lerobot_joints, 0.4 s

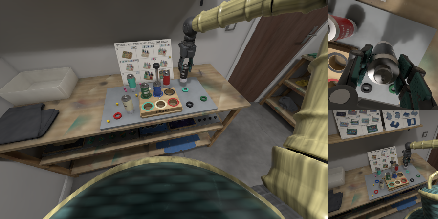R joints 133 26 39 90 -50 -67 28, 817 -170 991, 1 -1 -100, 18 -98 1, 50. Torso joints 533. Camera 128 -4 1378, 65 -2 -76, -4 -100 0
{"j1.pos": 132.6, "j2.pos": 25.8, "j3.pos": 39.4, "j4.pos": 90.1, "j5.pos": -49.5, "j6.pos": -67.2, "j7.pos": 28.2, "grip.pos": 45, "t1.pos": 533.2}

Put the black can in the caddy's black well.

{"j1.pos": 137.2, "j2.pos": 23.3, "j3.pos": 41.1, "j4.pos": 99.8, "j5.pos": -48.0, "j6.pos": -64.4, "j7.pos": 37.0, "grip.pos": 36, "t1.pos": 532.5}
